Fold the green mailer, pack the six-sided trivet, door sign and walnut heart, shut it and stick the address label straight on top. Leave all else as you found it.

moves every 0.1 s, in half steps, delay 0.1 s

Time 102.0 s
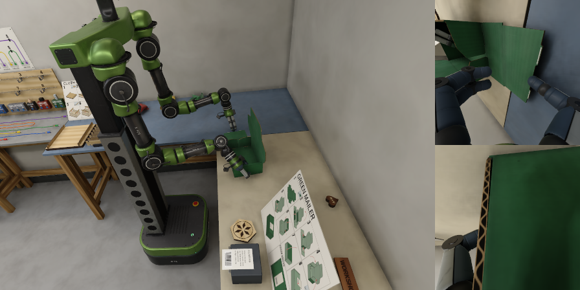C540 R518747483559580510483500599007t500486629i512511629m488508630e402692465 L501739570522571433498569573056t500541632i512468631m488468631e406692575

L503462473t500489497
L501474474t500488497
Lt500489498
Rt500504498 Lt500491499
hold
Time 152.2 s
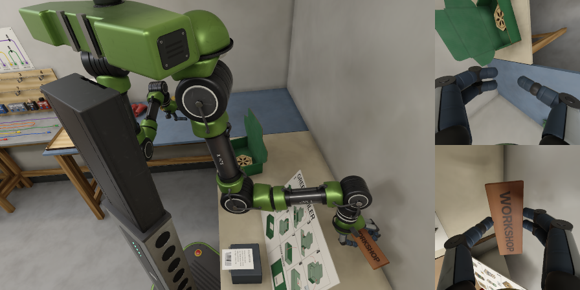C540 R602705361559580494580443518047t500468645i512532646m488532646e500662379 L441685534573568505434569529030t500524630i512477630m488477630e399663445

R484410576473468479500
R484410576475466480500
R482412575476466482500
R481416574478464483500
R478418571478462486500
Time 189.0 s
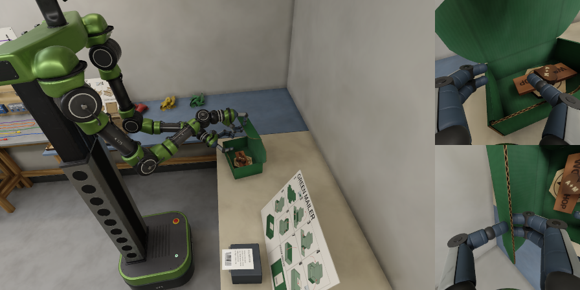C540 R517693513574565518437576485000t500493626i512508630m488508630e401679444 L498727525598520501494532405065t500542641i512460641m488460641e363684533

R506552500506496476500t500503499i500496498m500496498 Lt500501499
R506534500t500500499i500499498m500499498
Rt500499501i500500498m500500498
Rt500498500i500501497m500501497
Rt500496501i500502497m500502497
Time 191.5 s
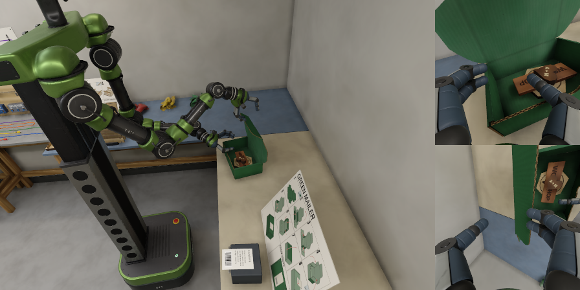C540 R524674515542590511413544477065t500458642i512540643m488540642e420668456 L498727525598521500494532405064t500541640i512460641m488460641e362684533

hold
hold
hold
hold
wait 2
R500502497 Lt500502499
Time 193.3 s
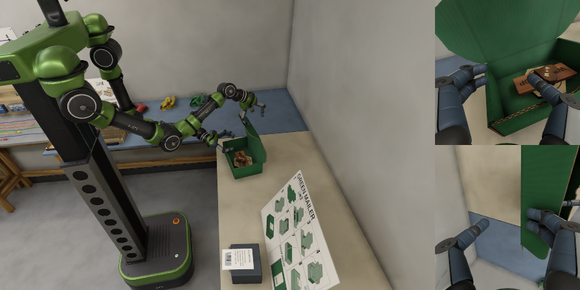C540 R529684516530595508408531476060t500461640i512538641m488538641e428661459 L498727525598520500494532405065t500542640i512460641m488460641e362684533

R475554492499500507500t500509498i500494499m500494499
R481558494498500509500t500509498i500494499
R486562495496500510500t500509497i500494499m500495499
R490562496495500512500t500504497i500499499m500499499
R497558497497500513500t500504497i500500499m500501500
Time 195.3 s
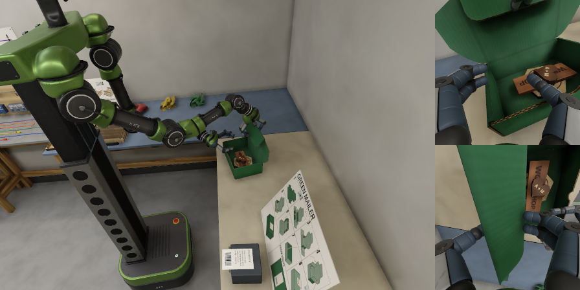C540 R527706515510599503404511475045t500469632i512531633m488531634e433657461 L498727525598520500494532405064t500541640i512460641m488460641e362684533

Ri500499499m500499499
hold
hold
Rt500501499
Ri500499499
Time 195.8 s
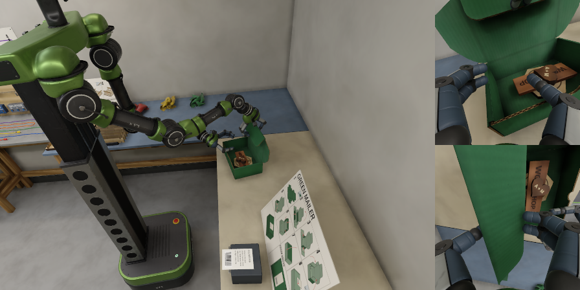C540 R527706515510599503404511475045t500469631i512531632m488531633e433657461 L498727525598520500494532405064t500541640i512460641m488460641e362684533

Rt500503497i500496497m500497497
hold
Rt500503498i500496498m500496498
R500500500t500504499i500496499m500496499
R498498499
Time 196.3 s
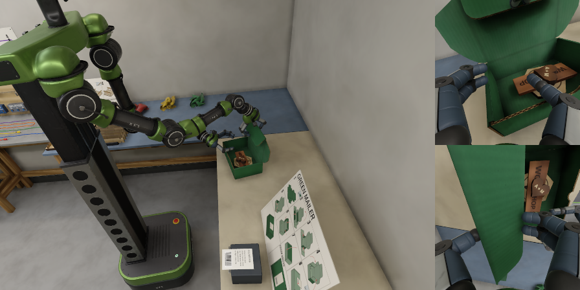C540 R527706515510599502404511475041t500471629i512529630m488529630e433657461 L498727525598520500494532405064t500541640i512460641m488460641e362684533

R496490499502500494500t500505498i500495499m500496499
R491478498502500489500t500503499i500496499m500497499
R487464497503500484500t500501500i500499500m500499500
R487450497505500483500t500499500i500501500m500501500
R490432496505500483500t500498500i500502500m500502500
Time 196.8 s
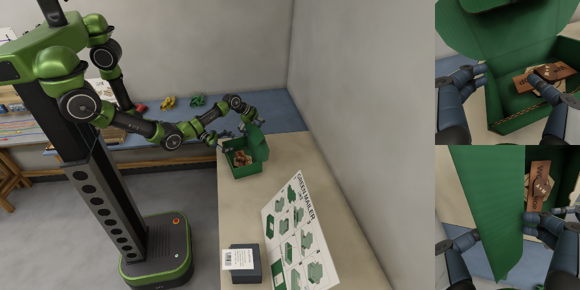C540 R526703515516599504404517475041t500471629i512530631m488530631e430660460 L498727525598521500493532405065t500542640i512460641m488460641e362684533

R494418498505500483500t500500499i500499499m500499499
R503410500505500483500t500500499i500499499m500499499
R510408501505500483500t500496504i500502505m500502505 Lt500501500
R510416501t500491514i500508515m500507515
R508430499502500491500t500493515i500506515m500505515
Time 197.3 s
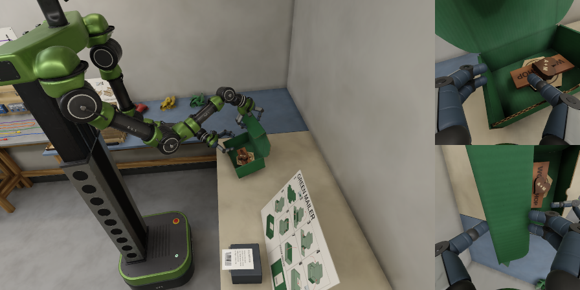C540 R526687515528596507407529476059t500464632i512539635m488539635e426663458 L498727525598519501494534406065t500542640i512460641m488459641e362684533

R500464500t500496510i500503512m500503512 Lt500501500
Rt500497503i500499504m500499506
R498494499i500497500
Rt500499499i500498498m500497501 Lt500502500
Ri500498498m500498499
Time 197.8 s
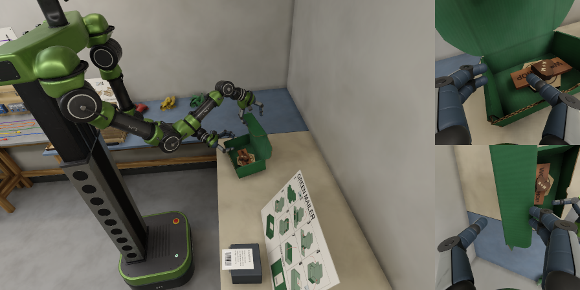C540 R527681515530595508408531477072t500456645i512544648m488546650e427662459 L499727525598520501495533406064t500540640i512460641m488460642e362684533

Ri500499497m500499498
Ri500500498m500498498
Rm500497498 Lt500503500
Rm500497498
Rm500497497
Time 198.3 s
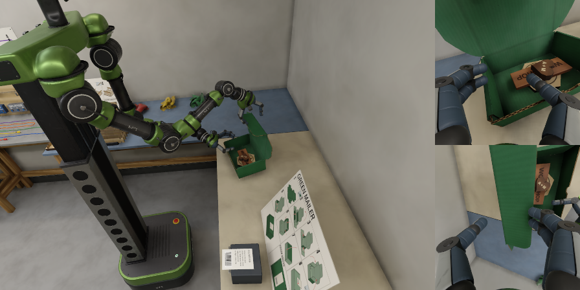C540 R527681515530595508408531477070t500456644i512543645m488544648e427662459 L498727525598520501495532406064t500541640i512460641m488460642e362684533

hold
hold
Rm500498499 L494508498
L496508499
L498508499
Rm500501500 L500508500
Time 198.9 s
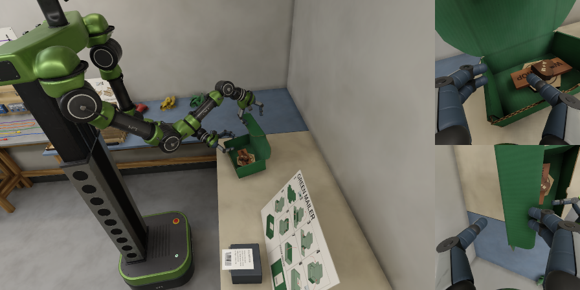C540 R527681515530595508408531476069t500456644i512543645m488542645e427662459 L499727525598520501494532406064t500541640i512460641m488460642e363684533

L504506501
L504506501
L504506501
hold
L500504500
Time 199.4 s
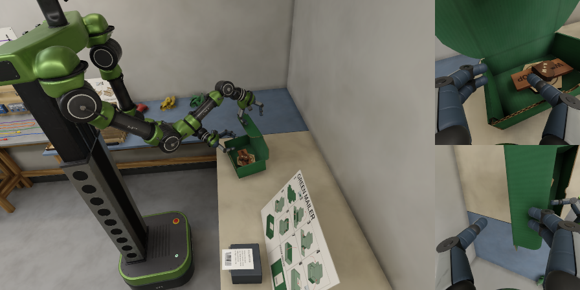C540 R527681515530595508408531477069t500456644i512543645m488543645e427662459 L500727526598520501494532406065t500541640i512460641m488460642e364684533

L496500499
L496496499
L494492498
L494482498
L496474499
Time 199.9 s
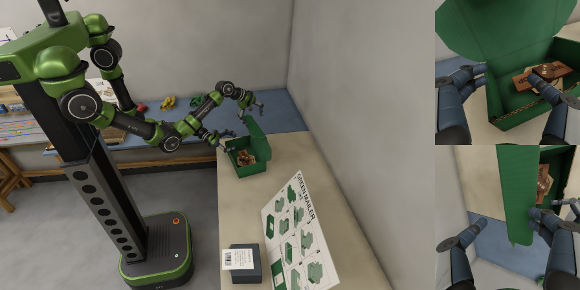C540 R527681515530595508408531477069t500456644i512543645m488543645e427662459 L500726526598520501494533406065t500542640i512460641m488460642e364684533

L498468499t500499500
L498468499
L498476499t500498500
hold
R498498499
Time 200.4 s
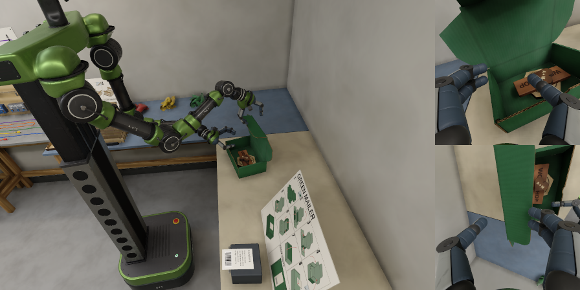C540 R527681515530595508408531477069t500456644i512543645m488543645e427662459 L500721526598520501494534406065t500542640i512460641m488460642e362684533

hold
hold
R483504498512506508500t500508489i500492489m500492489 L516488533488506508500t500495493i500505493m500505493
R469510496522512517500t500508493i500496497m500496497 L533476569477514517500
R459516496531518525500t500506499i500496499m500496499 L546464599469518523500t500495493i500505493m500505493
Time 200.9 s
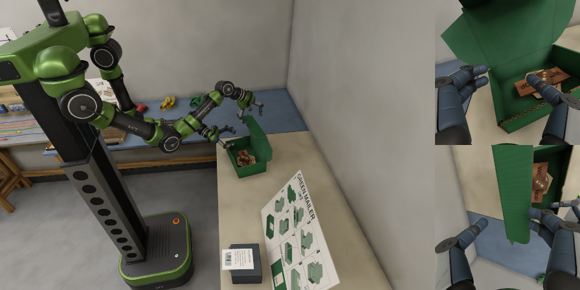C540 R526681515528595510407530479060t500461640i512538641m488538640e427662459 L501720528598522498492531405059t500539637i512463638m488463638e363684533

R459518498534520528500t500503494i500497493m500497493 L549462607466522526500t500496495i500503496m500503496
R460516500534522528500i500497493m500497493 L551460611465522528500t500495499i500503499m500503499
R463514500534522528500t500501493i500498493m500498493 L548462606466520526500t500498497i500502497m500502497
R463512500534522528500t500500499i500501500m500501500 L532470576476514519500t500497499i500503499m500503499
R466508499533522529500t500505499i500496499m500496499 Lt500501498i500500498m500500498
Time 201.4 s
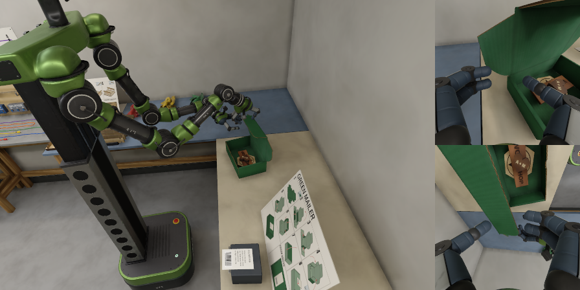C540 R517685516513594530401514499051t500466632i512534634m488534634e425665455 L512713550591536477474504404047t500532631i512468632m488468632e385681543

R467508498532522528500t500501498i500498497m500498497 Lt500498499i500501499m500501499
R469504496532524528500t500503499i500497499m500497499 Lt500501499i500499499m500499499
R471504496532524528500t500505498i500496499m500496499
R473502497532524528500t500498500i500502500m500501500 L498498499
R476502497530524529500t500500499i500500499m500499499
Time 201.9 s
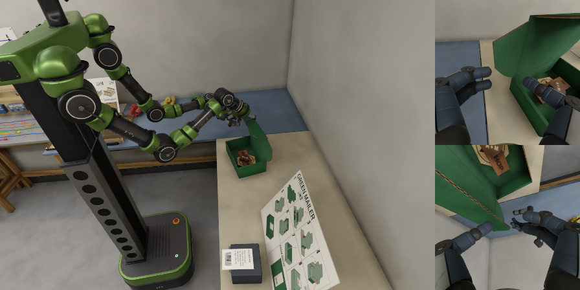C540 R511686516501586550402492516043t500470631i512530633m488530632e423668451 L512711553589537474472500404047t500532630i512468631m488468631e390679547

R479500497530524529500t500496499i500502498m500502498
R480498496530526529500
R481498494530526529500
R484496494529526531500
R487494494527526529500
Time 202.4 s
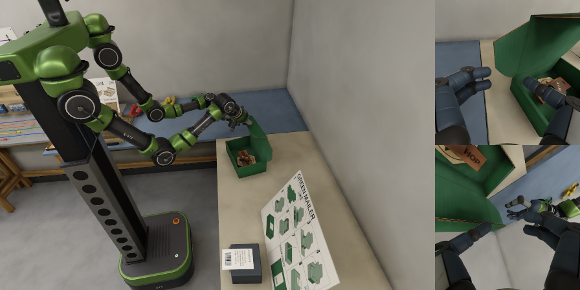C540 R507686516495573568410467529048t500467630i512532631m488532631e422670447 L513712553589537474472500404048t500533630i512468631m488468631e390679547

R489494491527528529500
R492494491527528529500
R494496489526528531500
R496494489526526531500
R498494487526526531500
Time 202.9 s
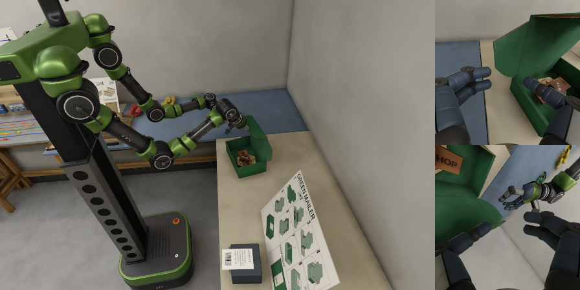C540 R505685515496557582427442537048t500467630i512532631m488532630e420672443 L513712553589537474472500404048t500533630i512468631m488468631e390679547

R499494486526528531500
R500494484526528531500
R503496484523528531500
R506496481523528531500
R509496481523528531500
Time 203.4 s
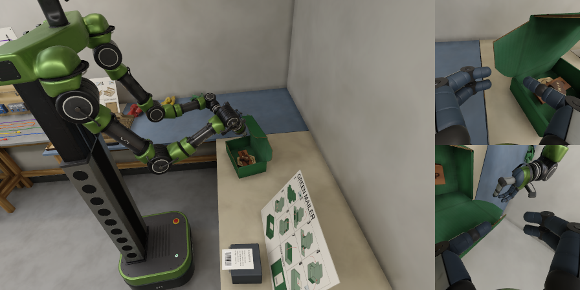C540 R506683513502542591451421537048t500467630i512532631m488532630e419673439 L513711553589537474472500404048t500533630i512468631m488468631e390679547

R510498480523528531500
R511498478523528534500
R511500478523528534500
R513500477522528533500
R514500475522528533500
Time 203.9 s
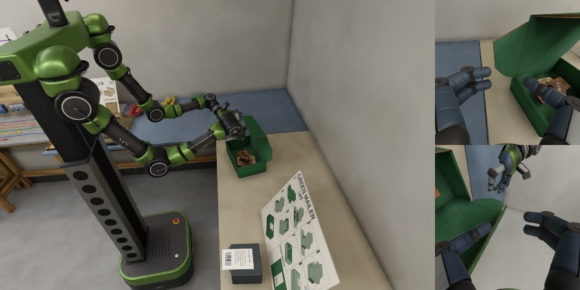C540 R509683509513528595479407530048t500467630i512532631m488532630e418674436 L513712553589537474472500404048t500533630i512468631m488468631e390679547

R517502475521528534500
R518504473521528534500
R519508472521526534500
R518508470521526534500
R519510469521526534500
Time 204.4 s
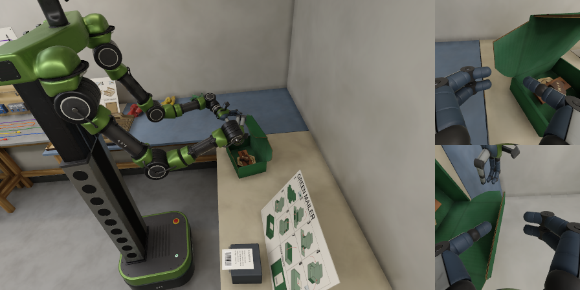C540 R513684504527519595507402517048t500467630i512532631m488532630e417675434 L513712553589537474472500404048t500533630i512468631m488468631e390679547

R519510469519526536500
R521512467519526536500
R521514467519526536500
R521516467519526536500
R521518467519526536500
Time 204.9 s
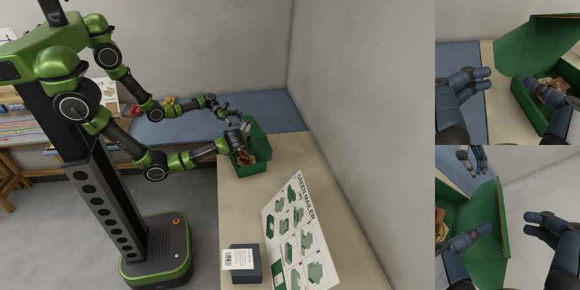C540 R518687498540515590534406500048t500467630i512532631m488532630e417675431 L513711553589537474472500404048t500533630i512468631m488468631e390679547

R521518467521526537500
R522520466519526538500
R520522465519524538500
R520522465518524537500
R519524466518524537500
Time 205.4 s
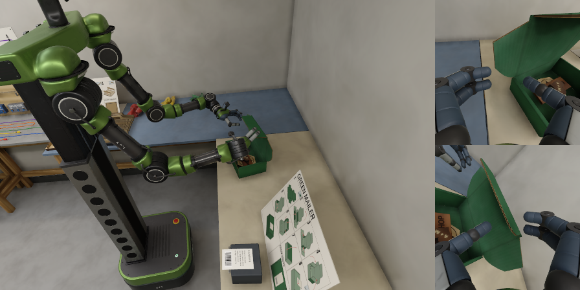C540 R523691491552515584556420479048t500467630i512532631m488532630e418675429 L513711553589537474472500404048t500533630i512468631m488468631e390679547

R519526466519524538500
R518528468519522538500
R518528465519522538500
R518528465518520540500
R516530466518520540500
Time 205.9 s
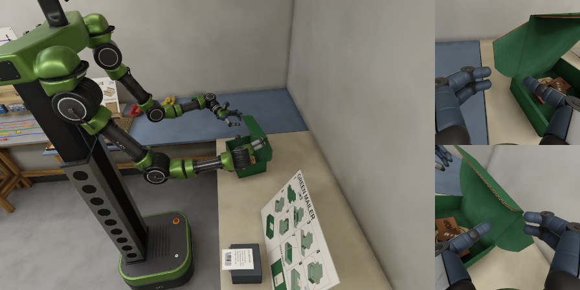C540 R528697484561521577571442459048t500467630i512532631m488532630e420674427 L513711553589537474472500404048t500533630i512468631m488468631e390679547

R515532468518520540500
R514534469518520540500
R514532469521520540500
R514532469521518540500
R515534471520518541500
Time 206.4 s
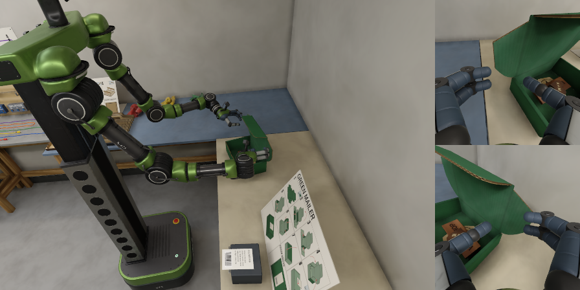C540 R532704477564529571577471443048t500467630i512532631m488532630e423673425 L513711553589537474472500404048t500533630i512468631m488468631e390679547

R515536474520516541500
R515536476519516538500
R510526482513510527500
hold
hold
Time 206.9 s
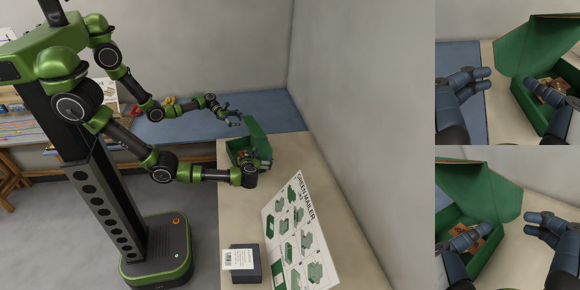C540 R535711472563537569574499433048t500467630i512532631m488532630e429669423 L513712553589537474472500404048t500533630i512468631m488468631e390679547

hold
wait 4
R497496500
hold
hold
hold
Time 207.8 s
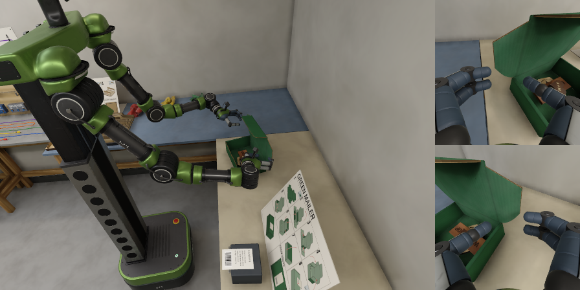C540 R535712472562538569574500433048t500467630i512532631m488532630e429669423 L513712553589537474472500404048t500533630i512468631m488468631e390679547

R516498506 L519498503500502500500
R533498513500498500500 L537498506500504500500
R547496522 L553498507
R546498530500500500500 L555498501
R531498541500508500500 L547498483500494500500
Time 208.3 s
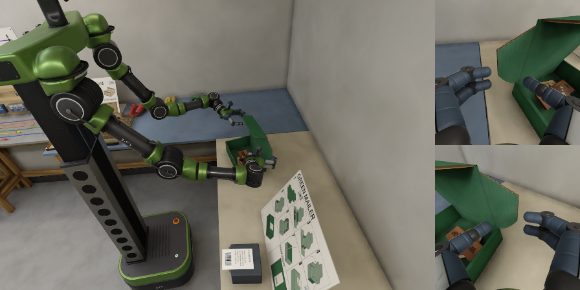C540 R541711475562537569575500434048t500467630i512532631m488532630e436665423 L519712554589537473470500404048t500533630i512468631m488468631e396676549

R513496549500518500500 L536496465500486500500
R494496556500524500500 L525496450500478500500
R485496556500528500500 L518496444500472500500
R486496546500534500500 L513498452500464500500
R492498533500540500500 L509498465500458500500
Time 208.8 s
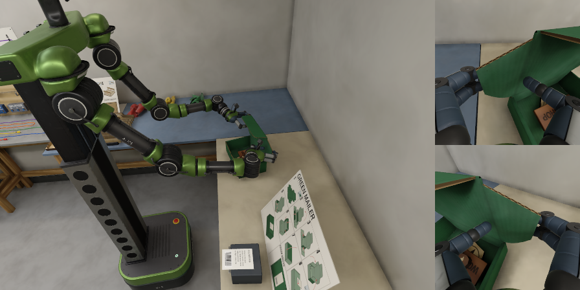C540 R543711485570538560565500424049t500467630i512532631m488532630e433666429 L526711546591538484483500402048t500533629i512468631m488468631e398676546

R493498520501546498500 L503500479501454498500
R491498513501548498500 L499498483501454498500
R487498512501546498500m500497500 L495498485501454498500m500503499
R484498512501544498500m500496500 L493498483500456500500i500501500m500505499
R482498511501542498500m500495500 L490498484498458499500i500502500
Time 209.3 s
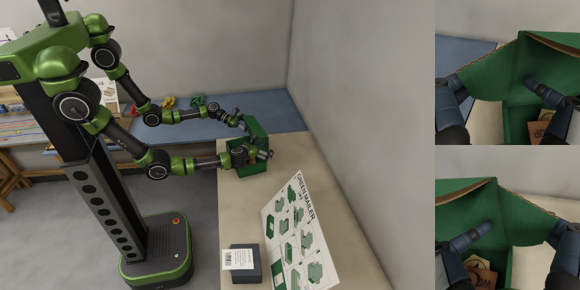C540 R542711488586538535538500407051t500467629i512533631m488536631e419674432 L527712543591538514515501401050t500533629i512467631m488464631e389680538

R482500508501540498500i500498500m500494500 L489500482498460499500m500506499
R482500508500536500500m500493500 L488500484501464498500m500507499
R481500510500534500500m500493499 L488500484501466498500i500502500m500507499
R479500511500530500500 L487500481500470500500i500501500m500507499
R480498514501526498500t500503500i500497500m500497500 L490498478498474499500t500498500i500503500m500504499
